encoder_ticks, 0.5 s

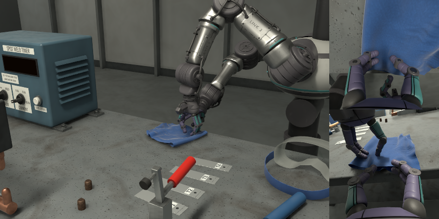R joints 86 -17 54 66 67 -20 -57, 292 251 875, -3 96 -28, 100 1 -6, 24, tips 0 -18 96, 8 17 96, -8 17 97. L joints 136 -2 -33 122 53 -31 103, 261 302 873, 0 0 -100, 100 -9 0, 18, tips 0 15 95, 8 -14 96, -8 -13 96. Torso joints 289. Camera -191 1132 1272, 51 -79 -33, -84 -54 -2
3022,1857,2667,2796,2811,1826,1403,24,0,-18,96,8,17,96,-8,17,97,3593,2022,1672,3435,2651,1700,3215,18,0,15,95,8,-14,96,-8,-13,96,289

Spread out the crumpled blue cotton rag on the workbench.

3022,1855,2663,2793,2809,1823,1408,24,0,-17,96,8,17,97,-8,18,97,3603,2050,1667,3457,2653,1727,3182,4,0,7,94,8,-8,96,-8,-7,95,289
